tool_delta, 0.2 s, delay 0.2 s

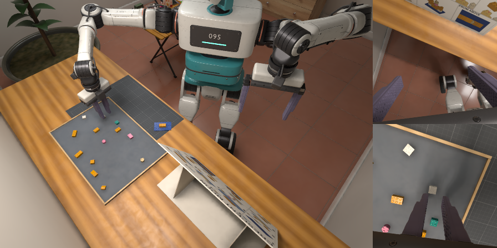R -380 821 684, 1 100 0, 59 -1 81, 27. L 246 567 479, 0 100 0, -97 0 24, 128. Base. Camera 1665, 0 80 60, 100 0 0

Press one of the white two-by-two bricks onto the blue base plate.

R510494507501501504500 L500500500 B500500500
